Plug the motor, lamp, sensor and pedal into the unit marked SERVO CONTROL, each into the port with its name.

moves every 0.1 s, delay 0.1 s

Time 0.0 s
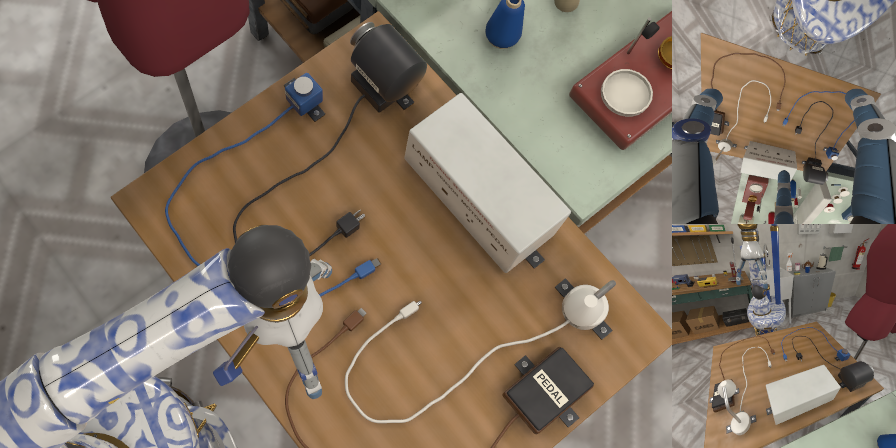C571 R483757304500600499457500590142t500418647i571541647m429541647e416719266

hold
B499502500
B497508500
B493517500
B490525500
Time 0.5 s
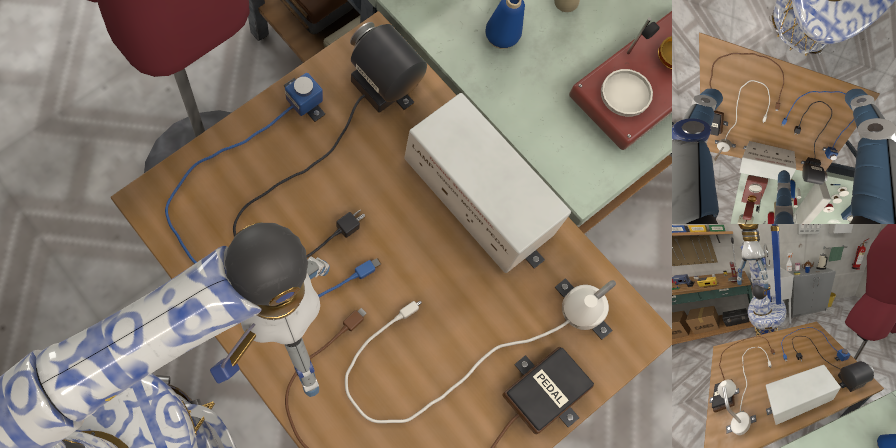C571 R481757305499600500457500590142t500418647i571541647m429541647e415719267

B487531500
B486535500
B485537499
B485537499
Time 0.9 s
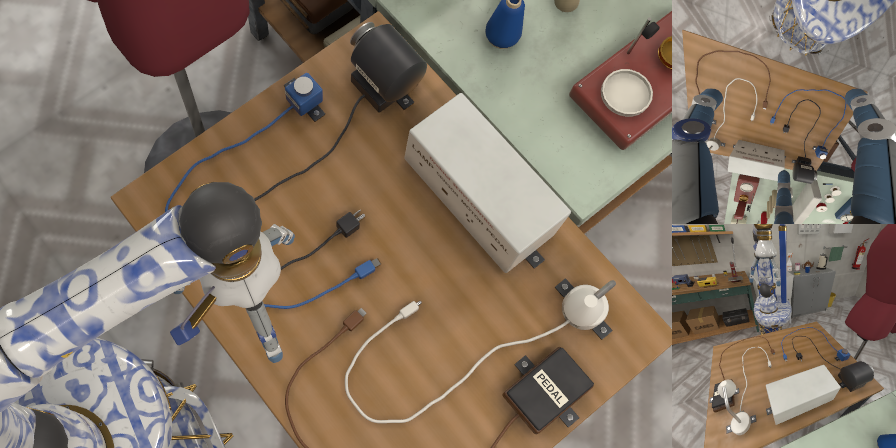C571 R470757316500600499457500590142t500418647i571541647m429541647e404719277

B485536500
B486533500
B489528500
B492521500
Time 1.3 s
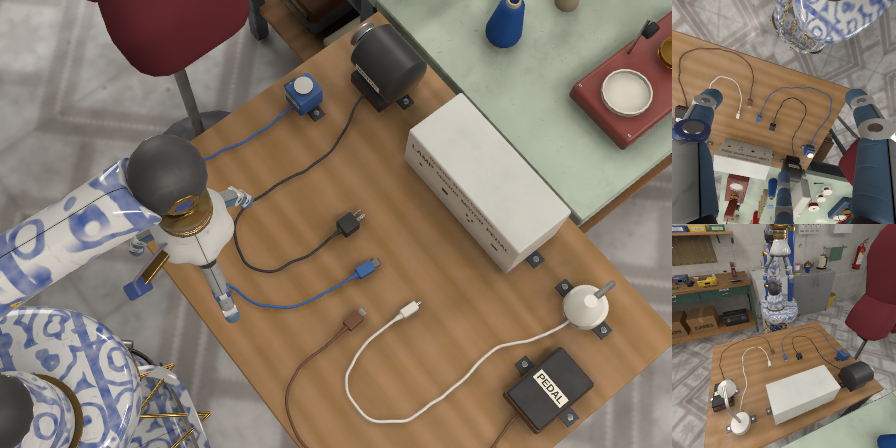C571 R457757327500600499457501590142t500418647i571541647m429541647e392719288

B495513500
B497505500
hold
hold
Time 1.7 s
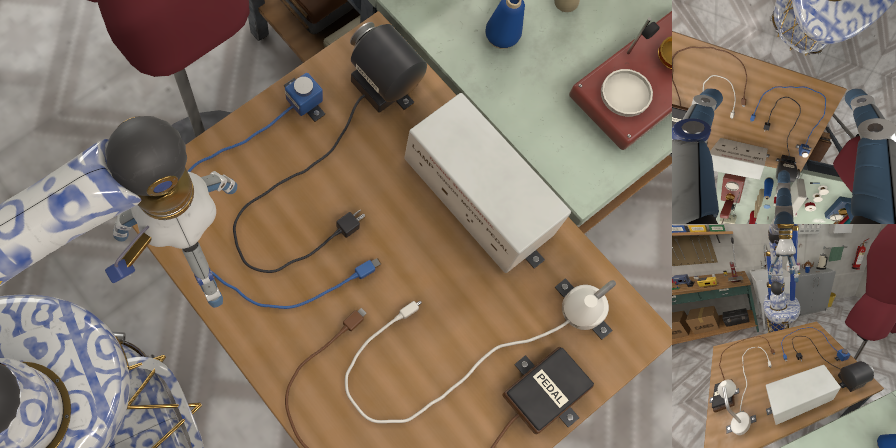C571 R453757331500600499457501590142t500418647i571541647m429541647e387719293

hold
hold
hold
R507505498500506497500t500503500i498499500m502499500
R514511496501513494500t500508500i493496500m507496500
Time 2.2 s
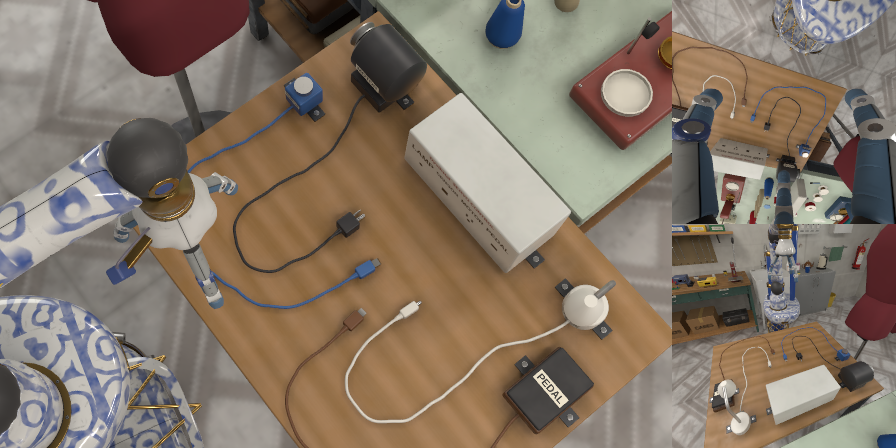C571 R454758330500600499458501591142t500418647i571541647m429541647e387719293

R517514494501517493500t500512500i490494500m510494500
R519515494501518492500t500511500i491495500m509495500
R520515494501519491500t500508500i491495500m509495500
R519515494501519491500t500506500i491495500m509495500
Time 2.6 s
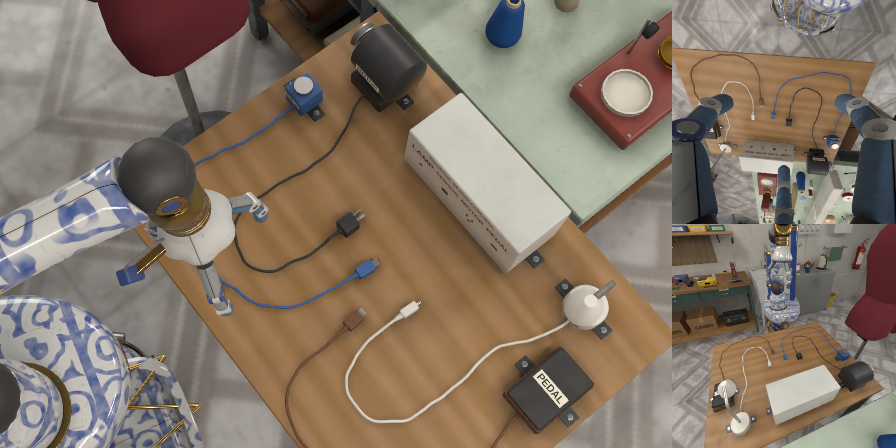C571 R462764328511599499483503599123t500431647i560535647m440535647e385719293

R519516494501519491500t500505500i491495500m509495500
R520516493502518491500t500505500i491495500m509495500
R520516493503518490500t500506500i491495500m509495500
R519517493503518490500t500507500i491494500m509495500
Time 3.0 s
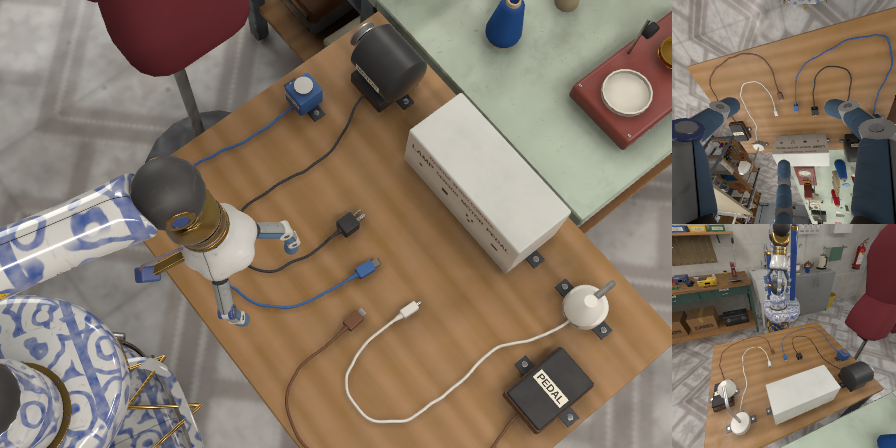C571 R472771325524597496512501599102t500438647i550529647m450529647e384719293

R519517493504517490500t500508500i490494500m510494500
R519517493505517490500t500508500i490494500m510494500
R519518492505517490500t500508500i490494500m510494500
R519519492506517489500t500508500i489494500m510494500
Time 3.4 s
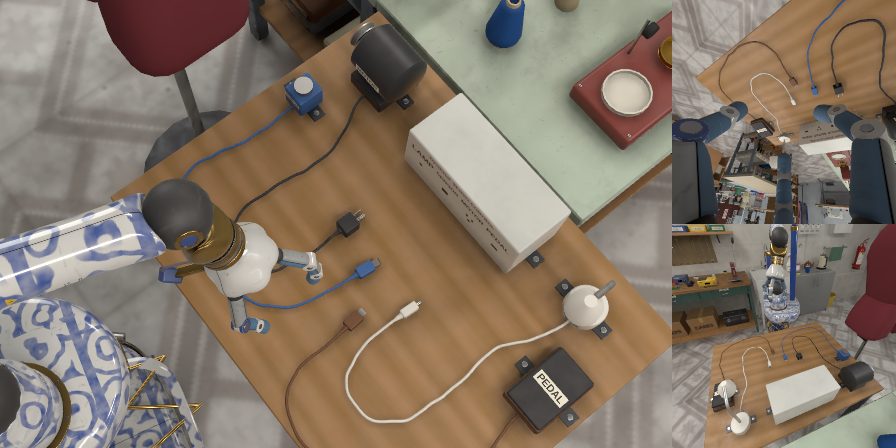C571 R480779321537593494538491592079t500447647i539522647m461522647e383719293

R518519492507516489500t500509500i489494500m511494500
R518519493507515489500t500512500i490494500m510494500
R518520494509515489500t500512499i495497499m505497499
R517521494510514490500t500513499i496498499m504498499
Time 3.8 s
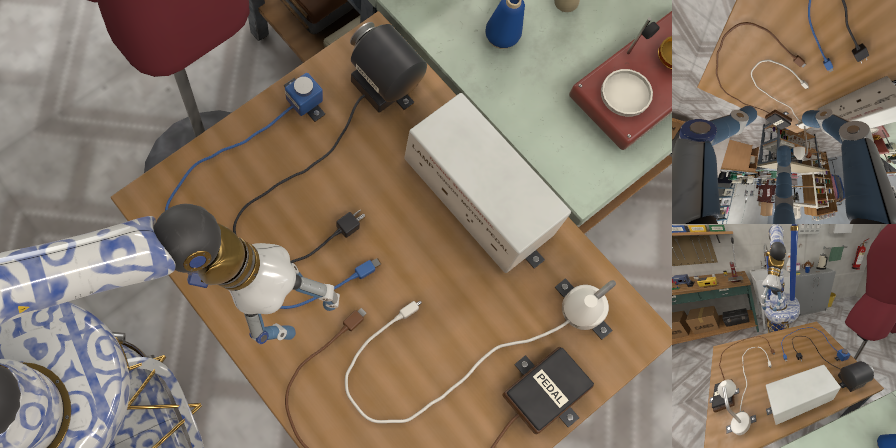C571 R489788318550586492556475579053t500459647i527515647m473516647e384719293

R516521494511514490500t500505499i493496498m507496498
R516522495513513490500t500519493i474485487m526485487
R515522496514511490500t500503500i500500501m500500501
R513522496515511491500t500502501m494503502
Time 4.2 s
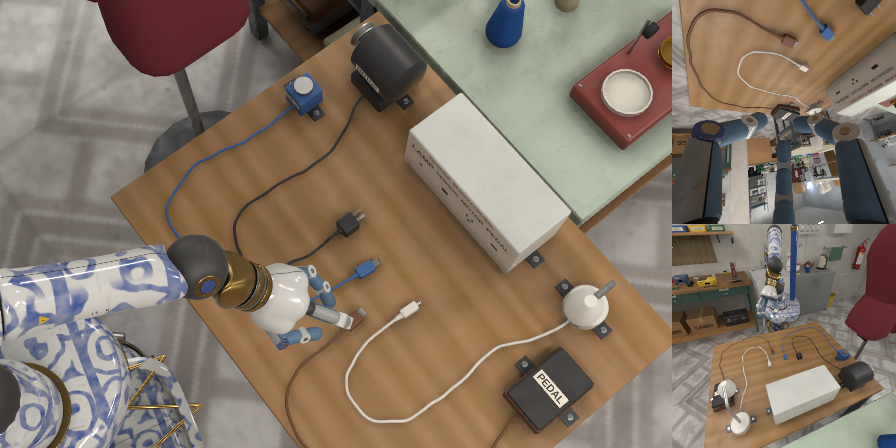C571 R497797315561579496565453559020t500475643i512507642m487507642e387719292

R511523497517510493500t500495504i514508506
R510523499517508494500
R508520500516506495500
R505517501515505497500
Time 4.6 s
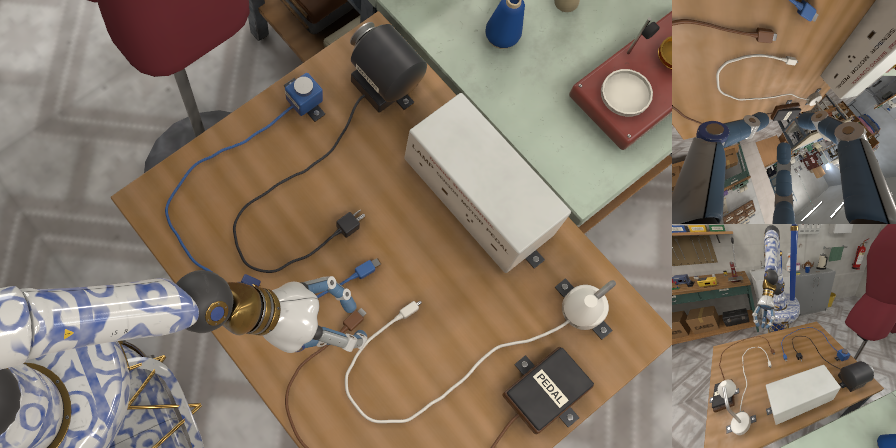C571 R502806314569572503566435538039t500472647i523513647m477513646e392720290

R504515501513504499500
R502512501510503500500
R500511500508503500500e508502494
R500510500508502500500
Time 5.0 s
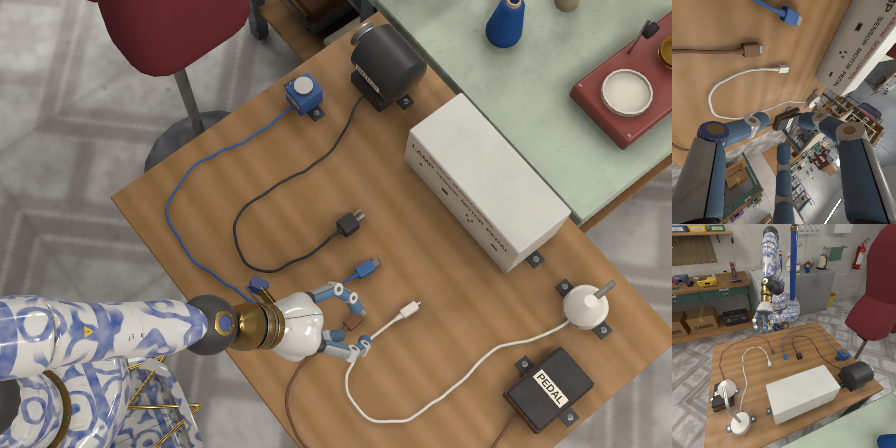C571 R504812315571569513566428521040t500472647i524514647m476514646e396720289

R501509500509502499500e512503481
R502507501508502499500e511504480
R501510504512502501500
R501516503517503502500
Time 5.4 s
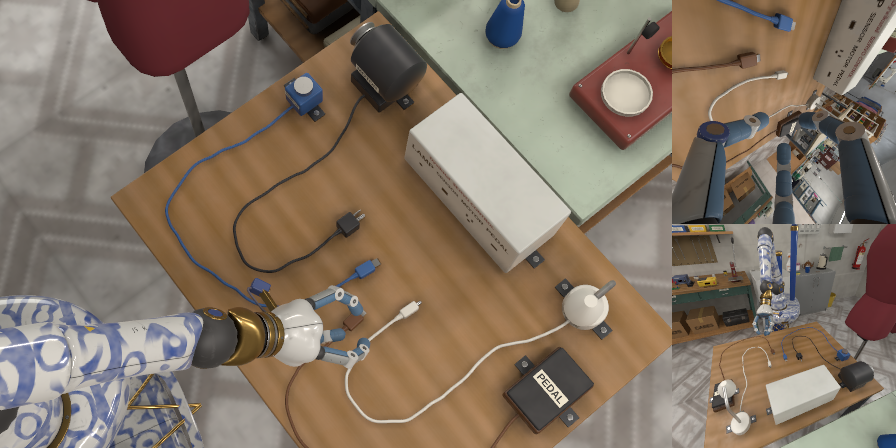C571 R504816315572567518566426511040t500472647i524514647m476514646e401722282

R501516503520503503500e529526434
R499516504520503504500e529536428
R498516504520502505500e525543431
R497515505520502506500e521548438
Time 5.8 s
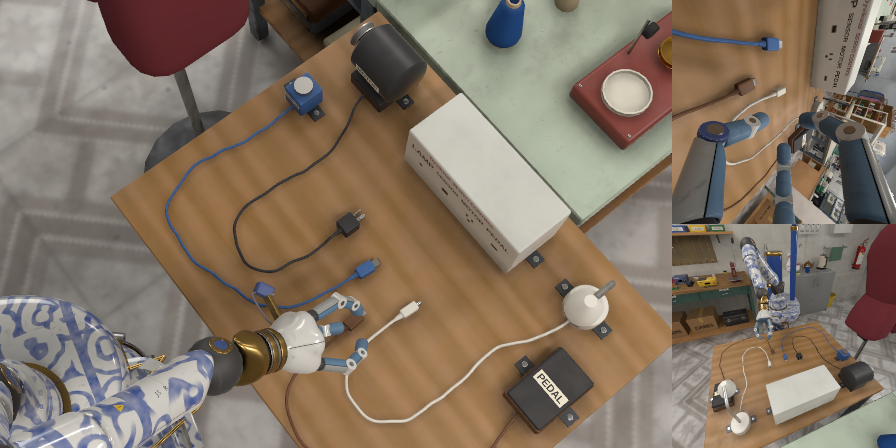C571 R504824318570562535570430484040t500472647i524514647m476514646e412732256

R495515505519502507500e516551446
R494514505519501508500e511550454
R495515504518501508500e509547464
R495518504516501508500e508545471
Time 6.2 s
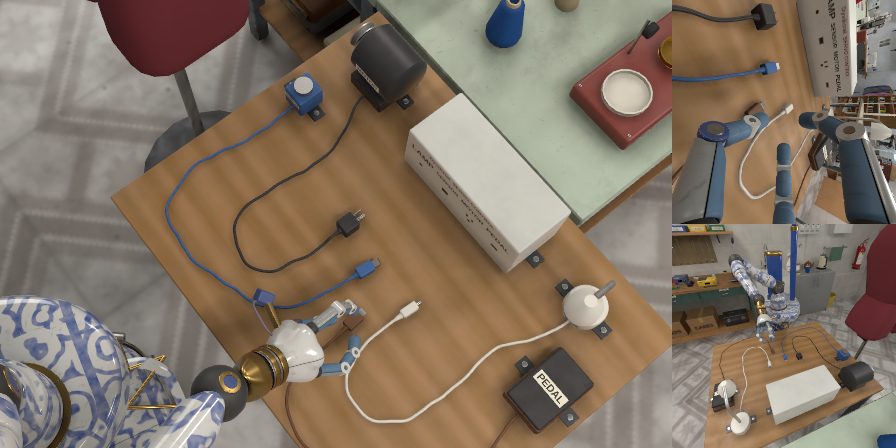C571 R502829320566558549575444465040t500472647i524514647m476514646e418753233

R496520503511500506500e507544477
R498521502506500503500e507541483
R499515501503500501500e505528490
R499507500e502511496
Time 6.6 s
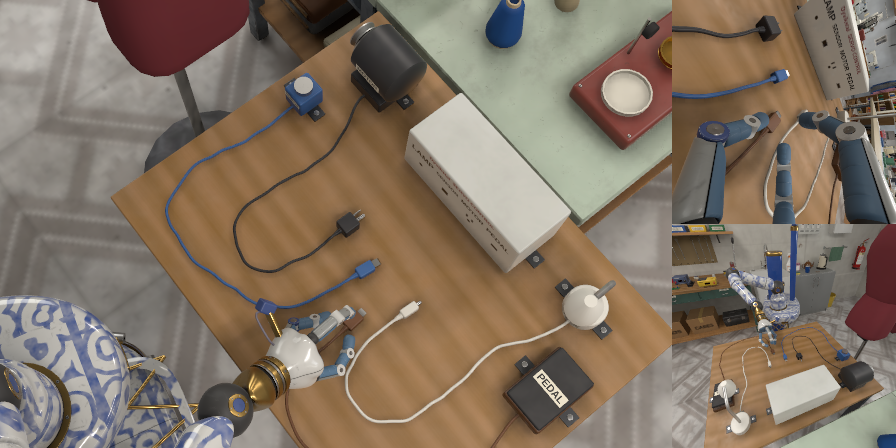C571 R501838321562553558579457455040t500472647i524514647m476514646e421772222

Re500502499
hold
hold
hold
R501504500t500502500i499499500
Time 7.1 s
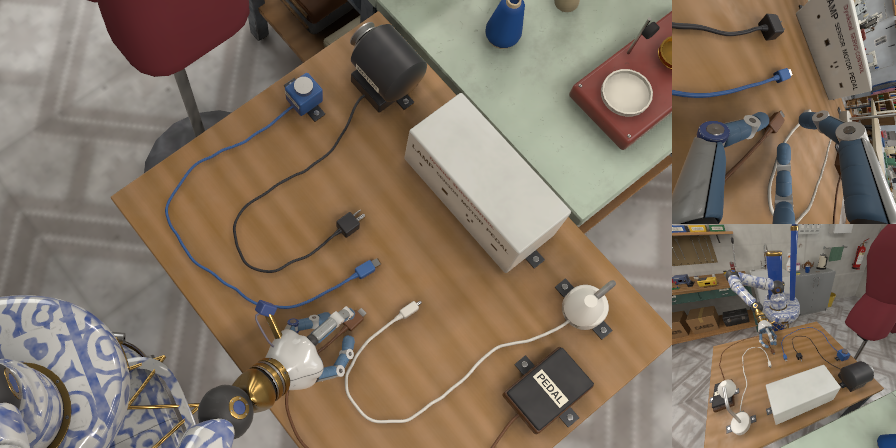C571 R500839321562553558579457455040t500472647i524514647m476514646e422775221

R502509500t500506500i495497500m503498501
R502511500
R501512500500500501500t500506500i495497500m504498500
R500511500t500506500i495497500m505497500
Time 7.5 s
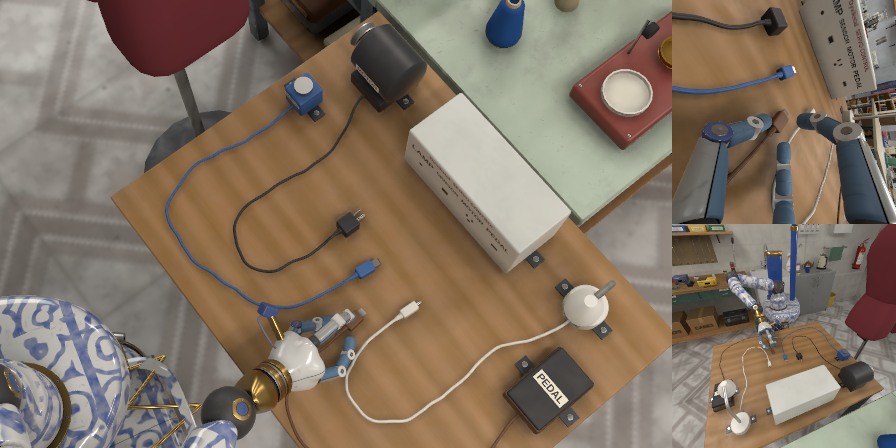C571 R501842321562553558579457455033t500476647i521512647m477513647e423779220

R500509500t500506500i495497500m505497500
R500507500t500506500i495497500m504497500e500514495
R500507500t500505500i495497500m503496500e501517497
R501507500t500504500i495497499m503496500e500513496
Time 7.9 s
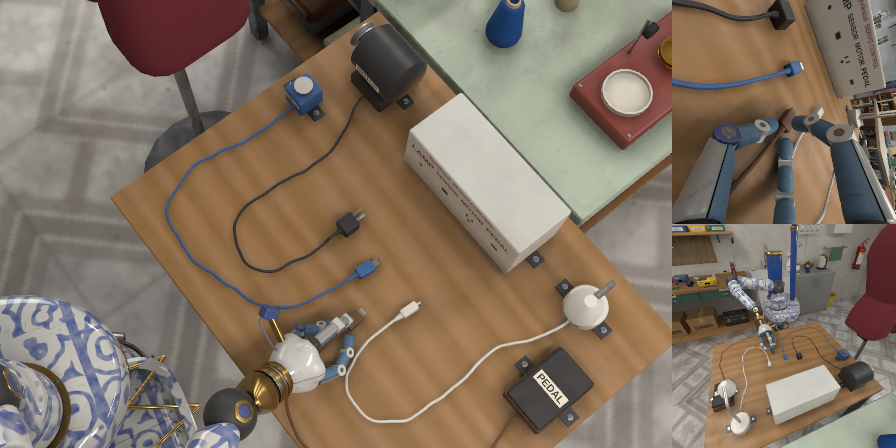C571 R501846321561553558579458455019t500485646i516509647m485511646e424784219

R501508500t500503501i495497500m502495501e501509498
Rt500502502i495497500m501495501e501505499
Rt500501502i496498500m501494501
Rt500496502i499499499m498495500
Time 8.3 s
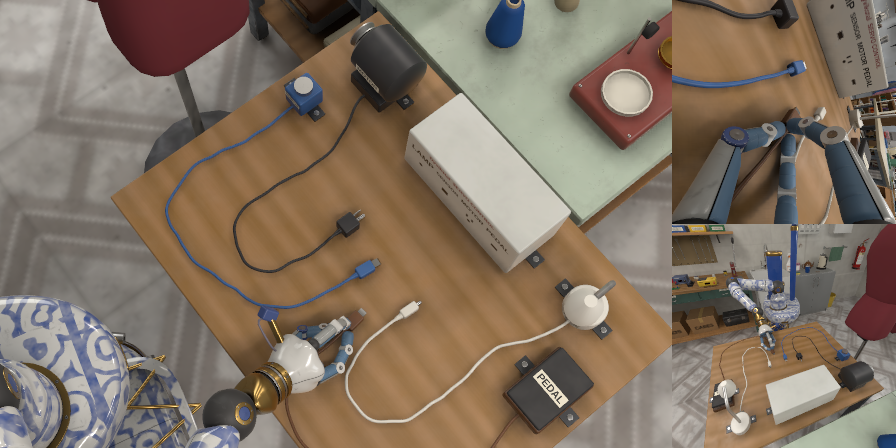C571 R501847321561553559579458456006t500494645i510506647m491511646e424787218

Rt500503498i490494494m507490495
Rt500510494i482490488m515485489
Rt500514492i478487485m519482485
Rt500510495i482490489m514486490
Rt500505498i487494494m508489495
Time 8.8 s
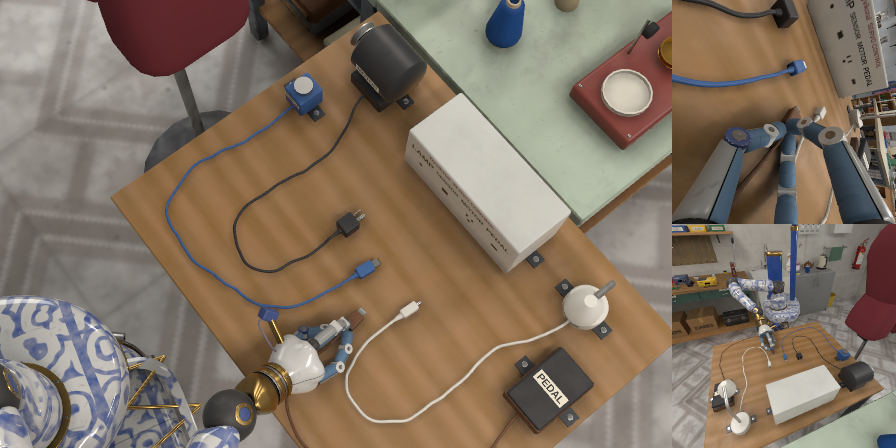C571 R501847321562553559579458455003t500495645i510505646m493510646e424788218

Rt500503499i499500500m505491496
Rm504493497
hold
hold
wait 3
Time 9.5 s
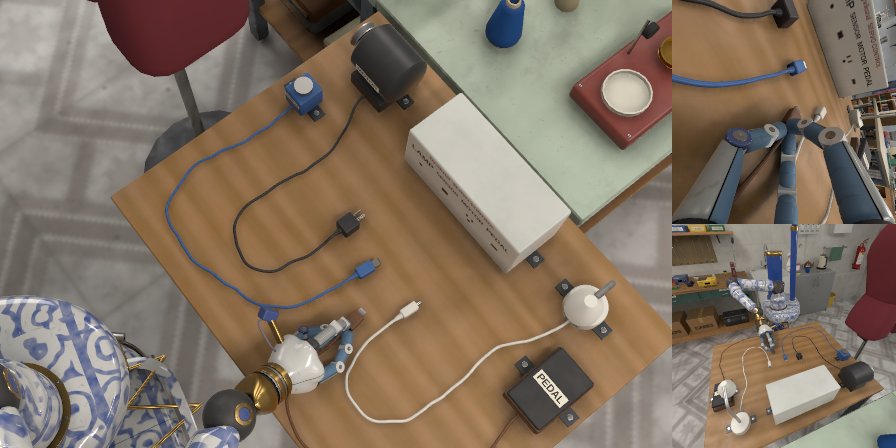C571 R501847321561553559579458455003t500495645i510506647m493511646e424788218

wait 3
R502499500
R502493500
R503484501
R504478502e499475507
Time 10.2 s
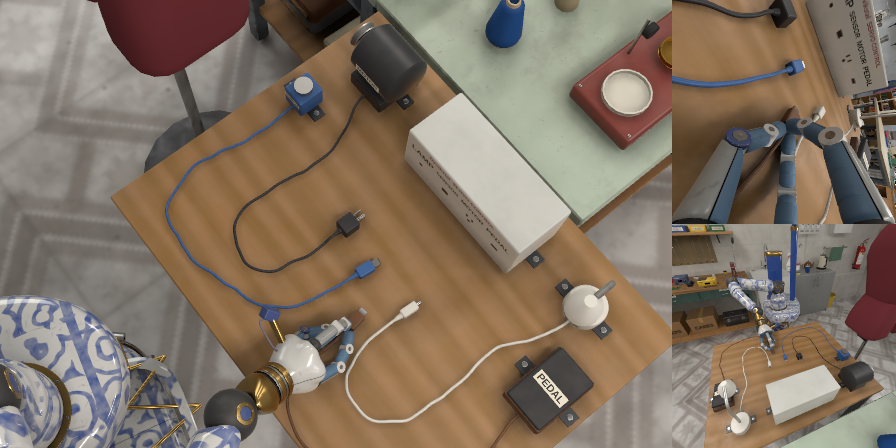C571 R501846321561553558579458455004t500494645i510505647m493510647e423786219

R512476506500501499500m504493497e504475511
R520478509501502499500t500504498e510480515
R529487513501503499500e519492518
R535495517501504499500
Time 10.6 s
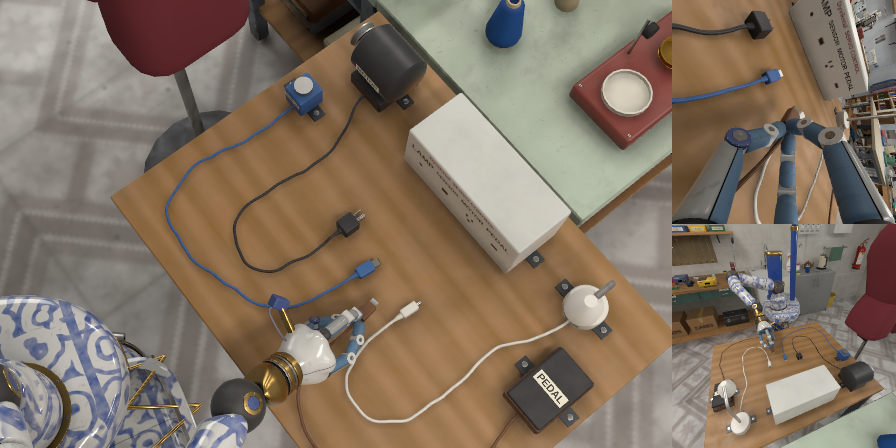C571 R505837323562553558578458455004t500494645i510505647m493510647e425775223

R538499518501504499500
R538501517501504499500
R538501517500504498500e525509524
R537501518500504498500
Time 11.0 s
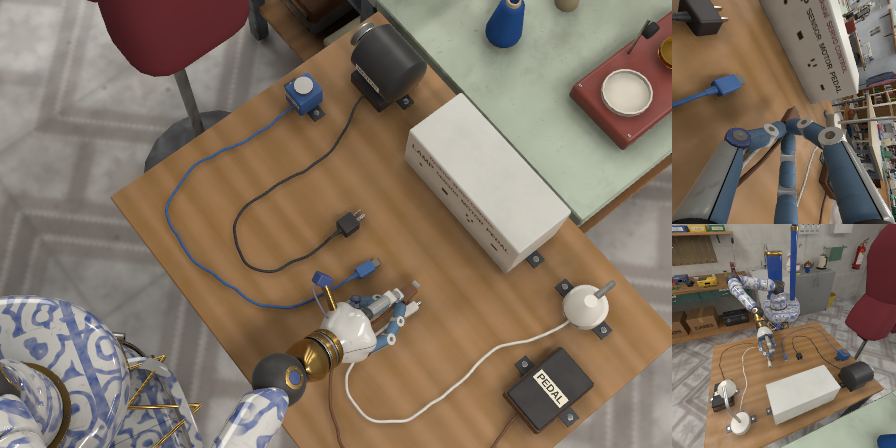C571 R523835331566551555575458449004t500494645i510505647m493510647e437778233

R536501517501504499500
R535502516501504499500
R531501515
R526502513500502499500e514505522
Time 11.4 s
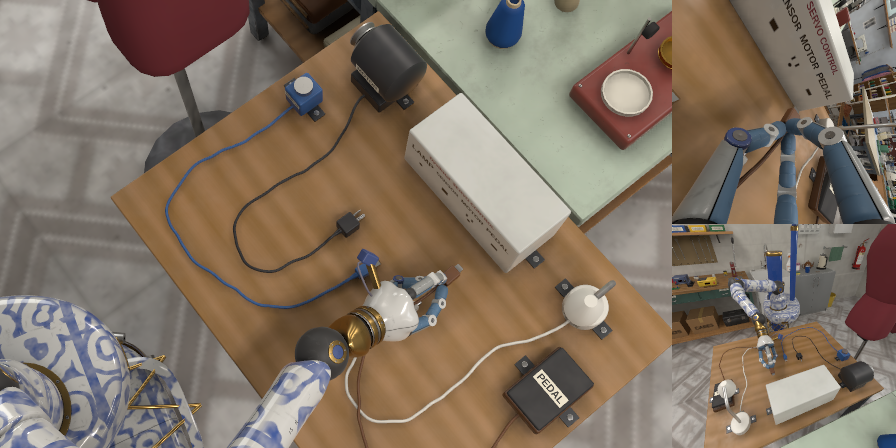C571 R539835338570550552572457445004t500494645i510505647m493510647e447781244

R520503510500502499500e511505518
R514503508e508505513
R507502504e504503507
R503501501e502502503
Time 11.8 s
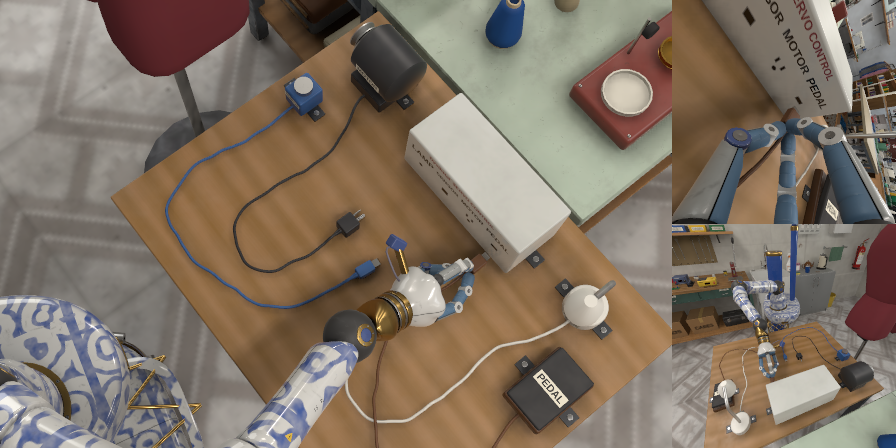C571 R549836343571549551570457443004t500494645i510505647m493510647e453782253

Re501503500
R500500500
hold
hold
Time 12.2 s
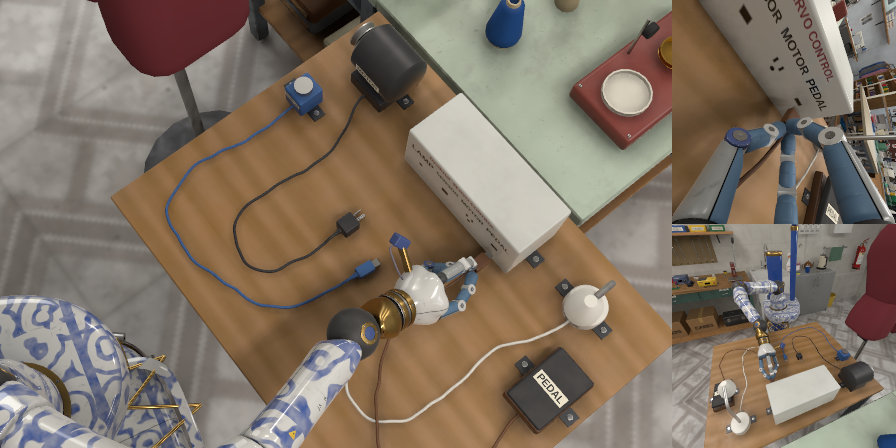C571 R549836343571549550570457443004t500494645i510505647m493510647e453783253

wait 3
R501499504502501501500
R503498508504501503500
R504499507
R503499504
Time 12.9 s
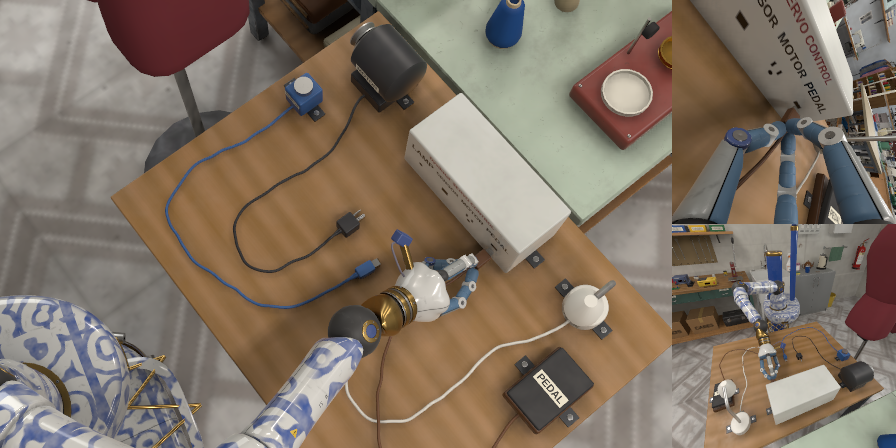C571 R550836345571549551570460441004t500494645i510505647m493510647e454783254

R503499502
R503500502
R502500502
hold
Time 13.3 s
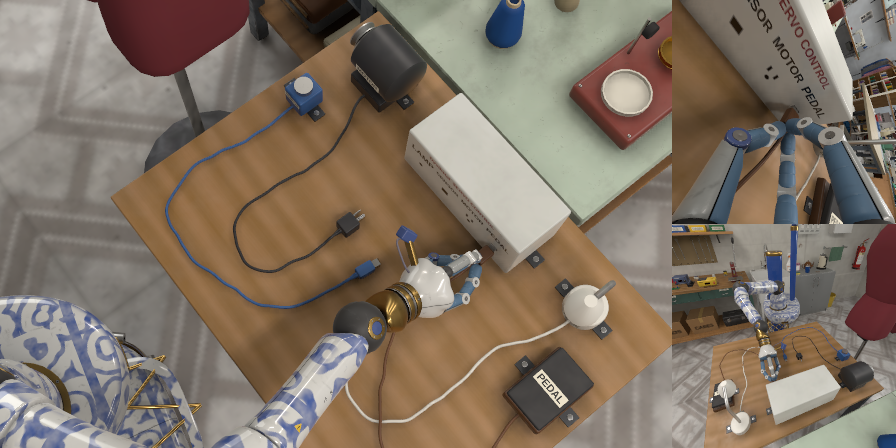C571 R551835346570549552571461441004t500494645i510505647m492510647e454783256

hold
hold
R503500503e501496506
R505499505
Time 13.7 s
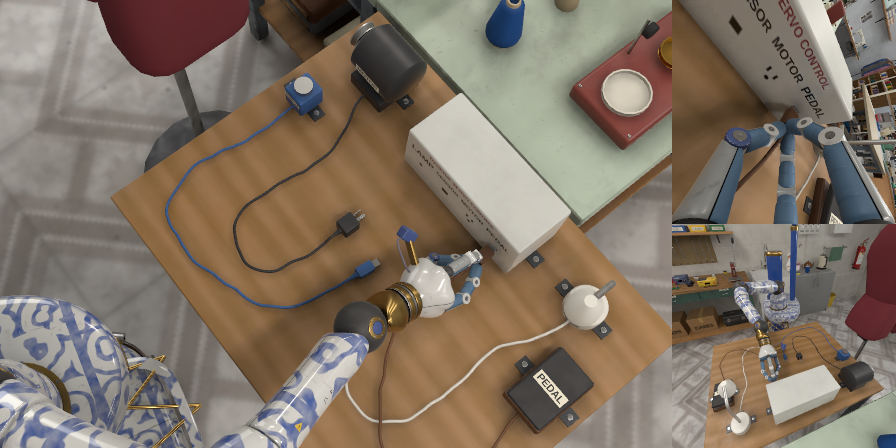C571 R551835346570549551570461441004t500494645i510505647m492510647e454782256

R506498506
R507499506
R507499507m508495496
R507499507
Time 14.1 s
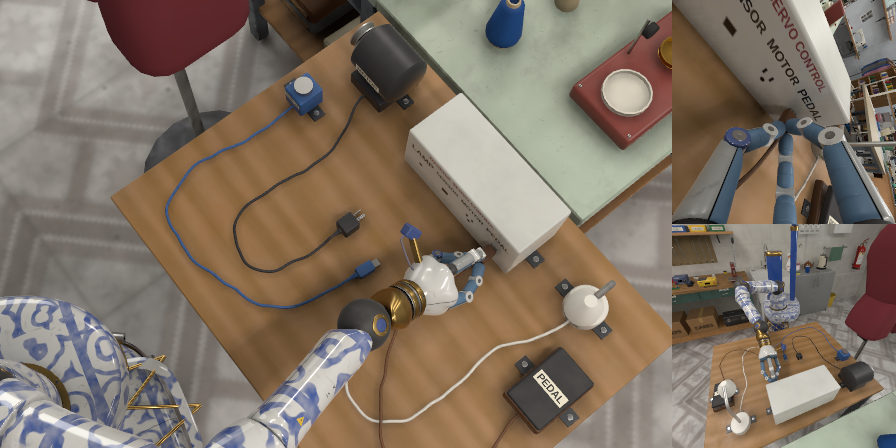C571 R553835347570549551571461441005t500493646i509505647m490509647e455780259

R506500506m507495497
R506501506
hold
R506501506
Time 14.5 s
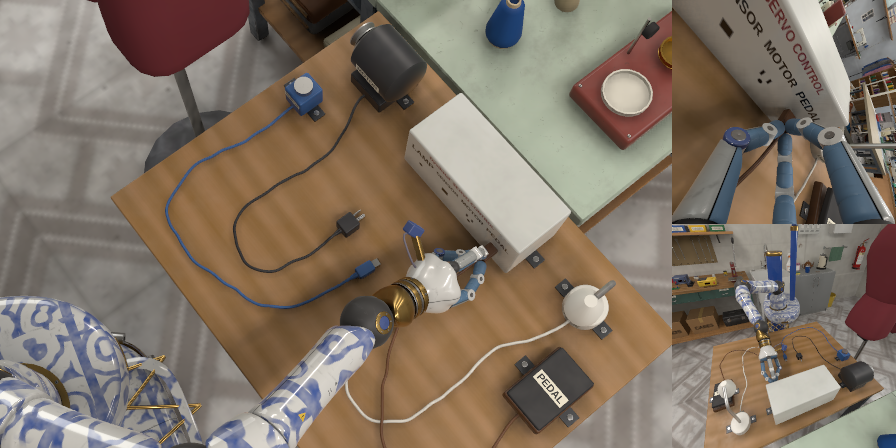C571 R553834347570550551571461441005t500492646i509505647m489508647e455779261

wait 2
R503501503
R500500500
R499500499
R498500499m506495497
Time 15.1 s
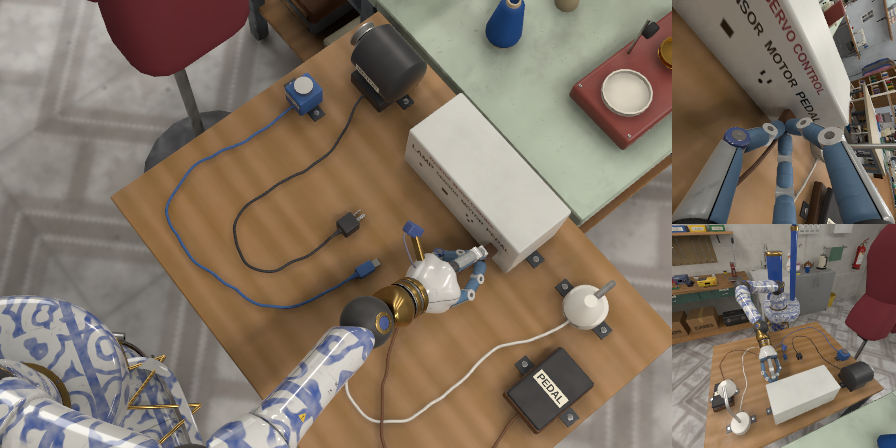C571 R553834347570550551571461441005t500492646i509505647m489508647e455779260

Rt500504498m504494497
Rm504494497
hold
Rm503495498
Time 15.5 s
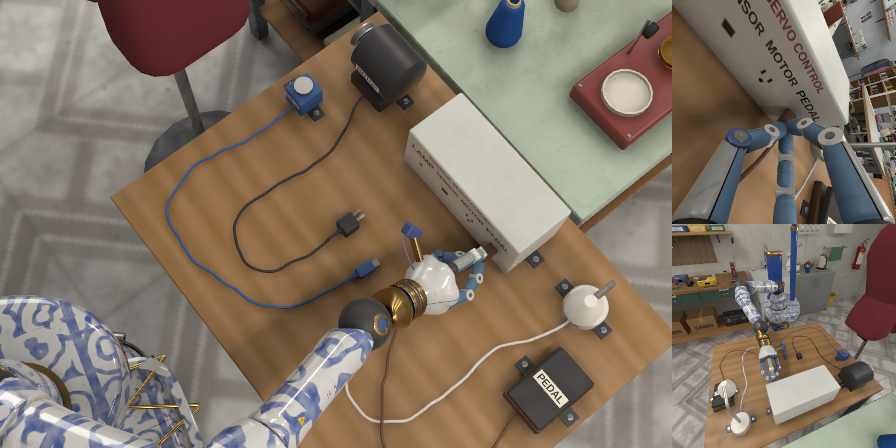C571 R553834347570549552571461441001t500495645i509506647m492507646e455780259

Rt500503498
hold
Rt500492502i502500500m497499500
R499500499t500485502i506503500m491502500
Rt500477502i511506500m484505500
R499500499t500481500i514508500m479508499
R498499499t500490500m487507500
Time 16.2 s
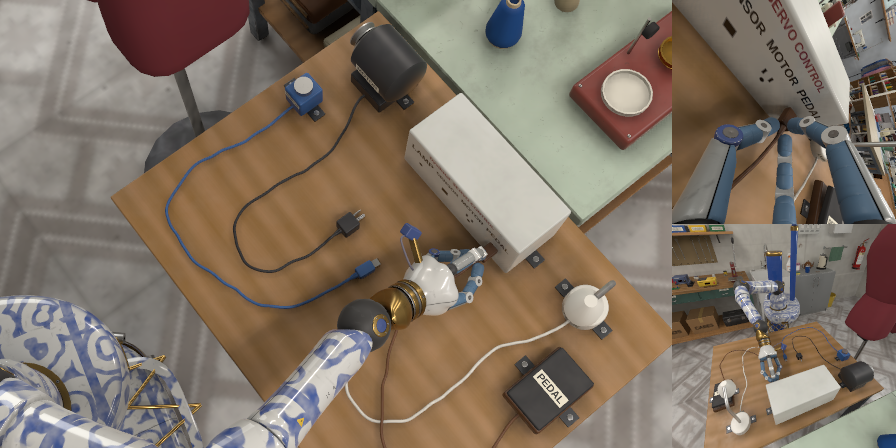C571 R553834347570549552571461441018t500482647i513508647m486508646e455780258

R496492497m495504501
R492484495m501501501
R484479493t500501500
R475479493
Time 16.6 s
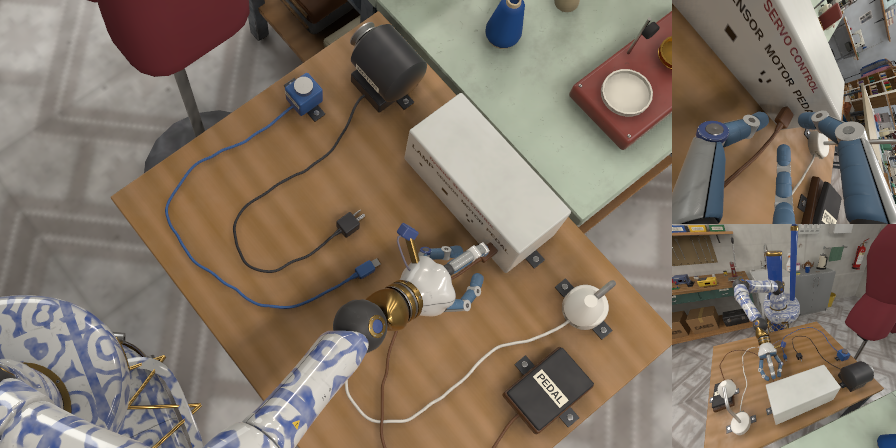C571 R551832346570549552570461441041t500471647i524513647m474515647e453778256

R464487495499501501500
R455496498498502501500e487494480
R451501500498503501500
R451503500498502501500
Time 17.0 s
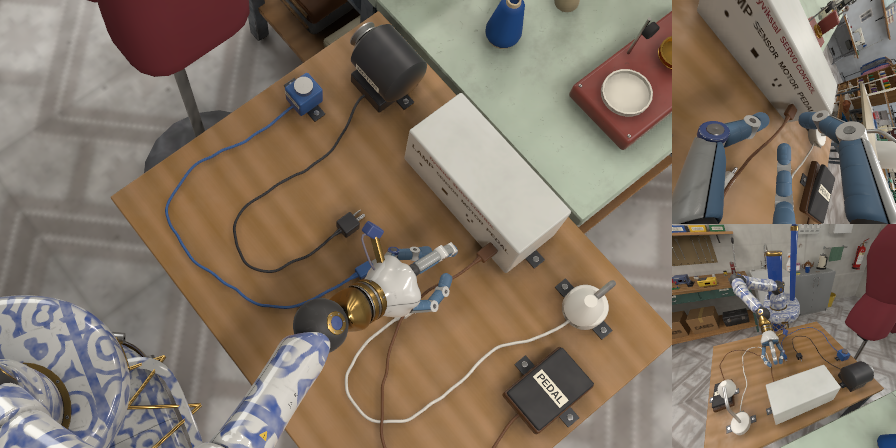C571 R535825343571550549570460441040t500472647i524514647m475514647e447773248

R451505500498502501500
R452507501498502500500
R460513501498502500500e498504495
R470521500498501501500
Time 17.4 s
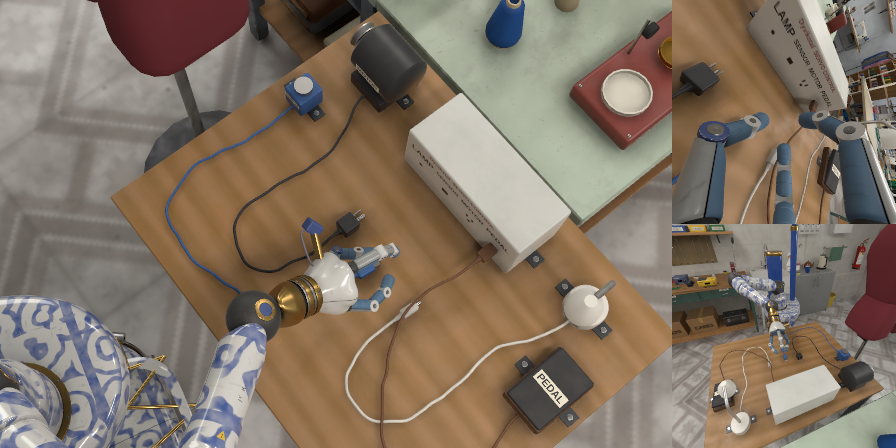C571 R514827344573551545567458439040t500472647i524514647m475514647e443774241

R482523501
R492520501
R497512501
hold
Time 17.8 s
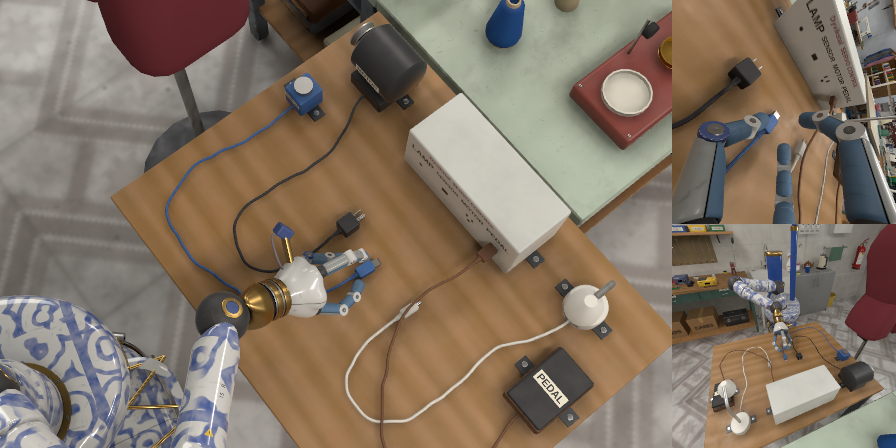C571 R505836344573553544567458439040t500472647i524514647m475514647e444780240

hold
R501500500
R501500500500501500500
hold
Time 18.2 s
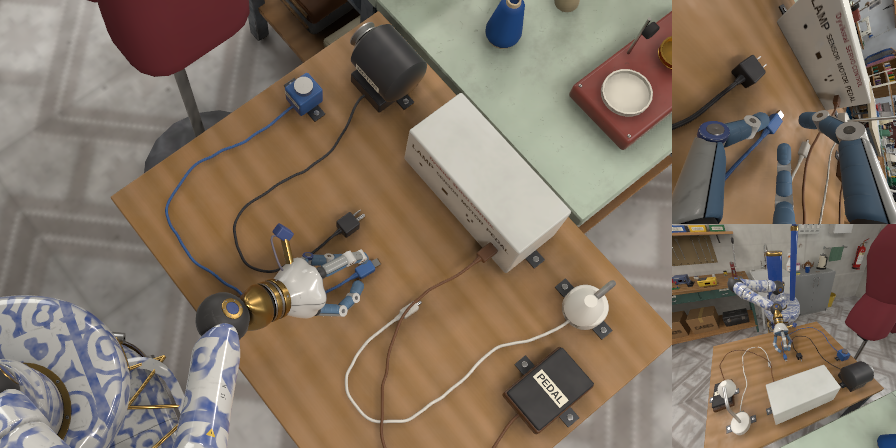C571 R505837344573553544567458439040t500472647i524514647m475514647e445781240

hold
R499507499t500503500i497499500m502498500e502511497
R500514498500499500500t500505500i495497500m504497500e503524495
R501515498t500505500m504497500e502523494
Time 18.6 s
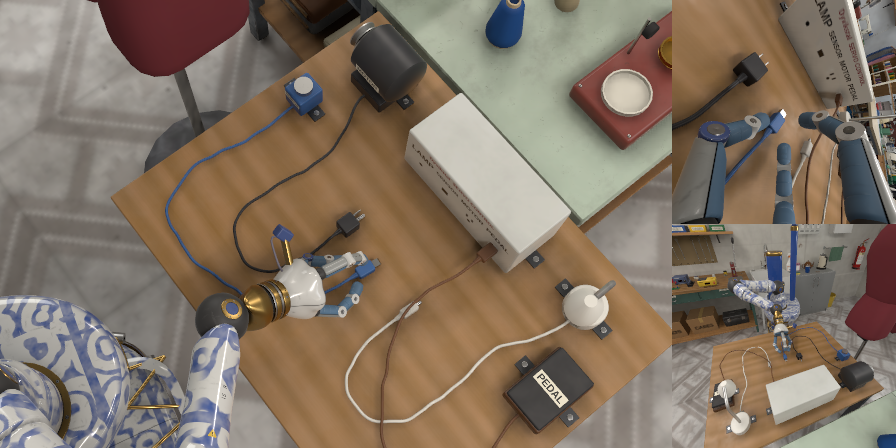C571 R505839344573553543567458439039t500473647i524514647m476514647e445783240

R500513499t500505500i495497500m505498500e502515498
R499511499t500505500i495497500m505498500e502511501
R500509500t500505500i495497500m505498500e502508501
R500507500t500505500i495497500m505497500e501506500
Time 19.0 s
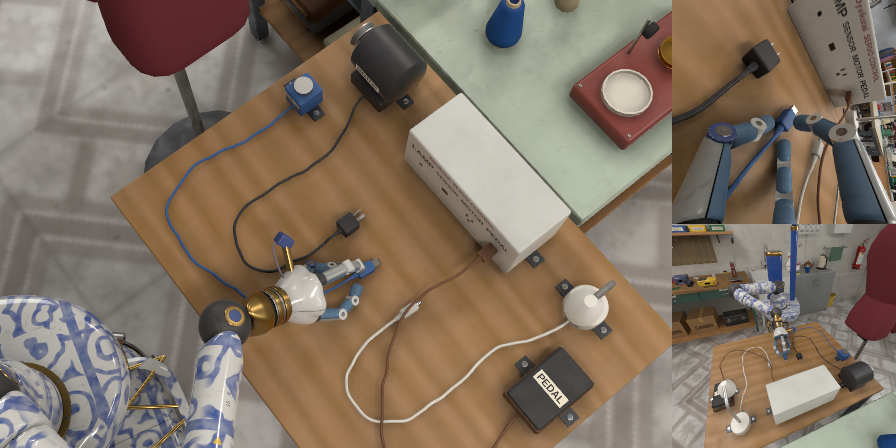C571 R505845343573552544567458439024t500481646i517510647m482511647e446790238

R500507500499500501500t500504501i495497500m504496500e501505500
R501507499499500501500t500503501i495497500m503496500e501504501
R501507499t500502501i495497499m502495500
Rt500502502i495497500m502495501
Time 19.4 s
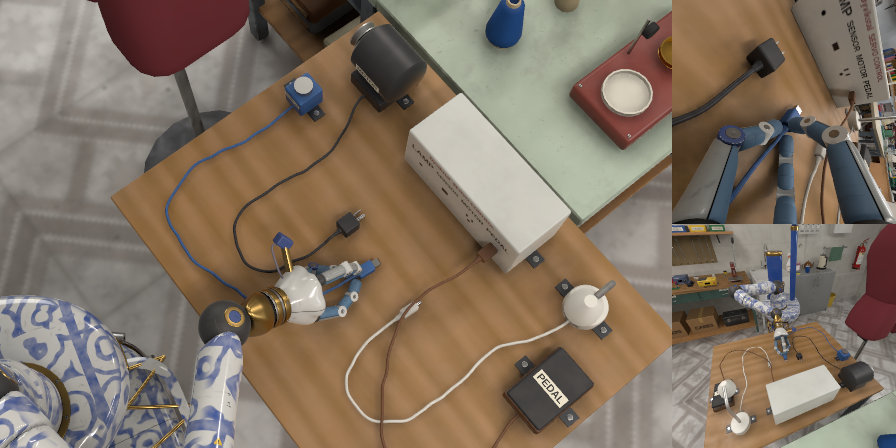C571 R505846343573553544567457439009t500490645i512507647m490510646e446792238

R501506499t500499502i499500500m502495501
Rt500499500i494497497m502495498
Rt500504498i489493494m507492495
Rt500505498i487493494m508492495
Rt500504499i490494495m506493496
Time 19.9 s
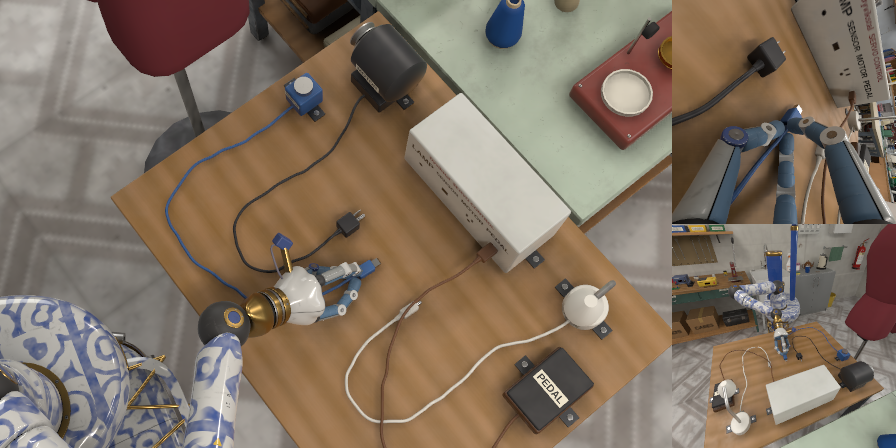C571 R505846343573552544567457439006t500492645i511506647m492508646e446793238

hold
hold
Ri500500499
hold
hold
hold
Rt500502499i499499499
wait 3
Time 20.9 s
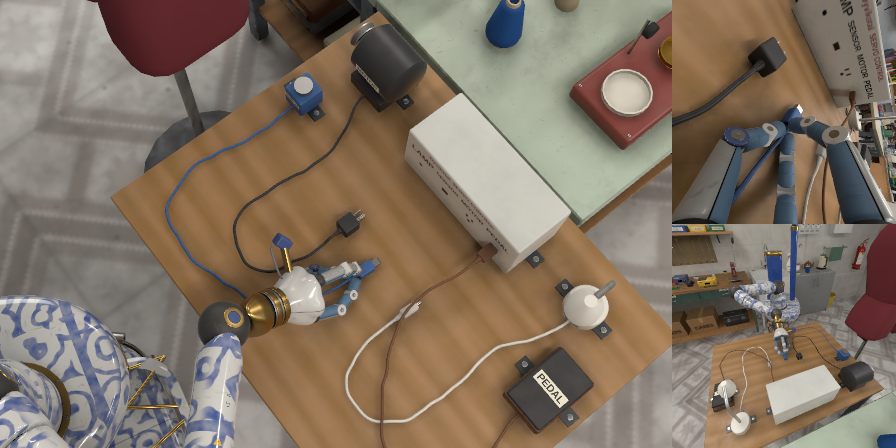C571 R505846343573552544567457439006t500493645i512507647m492509646e446793238

hold
R502500499
R502494499
R503485501
R504478503
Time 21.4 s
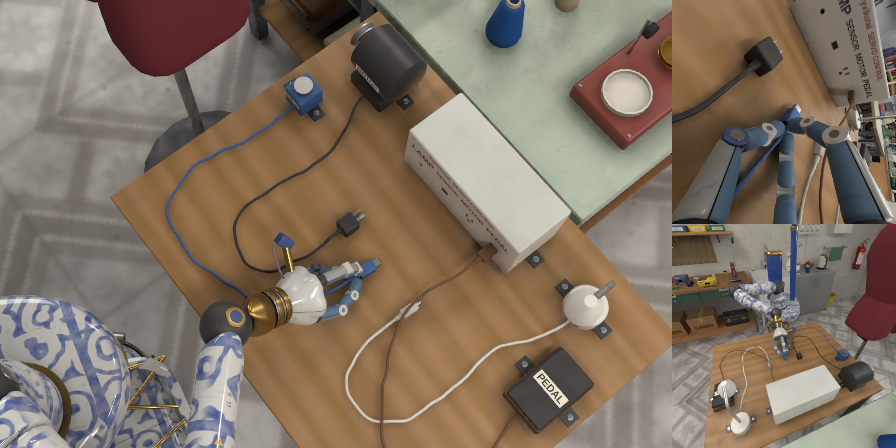C571 R505845343573553543567458439006t500492645i512507647m492508646e446791238

R509477509500499499500
R516479516501498499500
R523487522501498499500t500504498
R527495526501498498500
